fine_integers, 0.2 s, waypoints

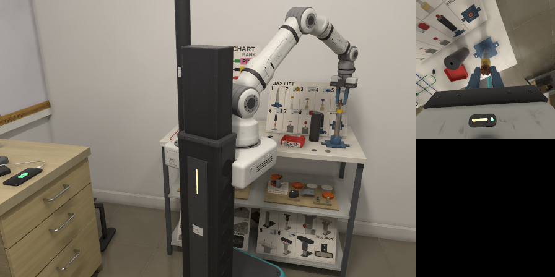R 660 -207 222, 0 1 -100, -2 -100 -1, 23. Base. Camera -992 -608 606, 76 55 -34, 58 -81 0
66047,-20708,22206,-31338,301,66,2327,0,0,0

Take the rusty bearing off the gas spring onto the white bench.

66068,-20710,22876,-31328,305,63,19,3,0,4
